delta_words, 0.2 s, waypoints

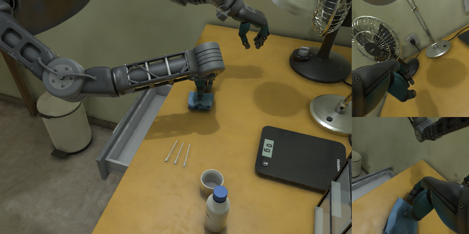R 78 645 755, 0 100 1, 13 -1 99, 30, tips 15 25 125, 21 69 125, 4 69 125, -12 70 121. L 242 534 852, 14 99 7, -99 14 -3, 15, tips 15 -32 124, 21 -62 125, 4 -62 125, -12 -62 122. Base. Camera 1561, 0 71 70, 100 0 0

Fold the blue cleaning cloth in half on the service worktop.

R left 1 down 4 tipaway 0 close 2t499503500i500498500m500498500r500497500 L right 0 cw 1 open 1t500500500i500500500m500500500r500500500 B500500500
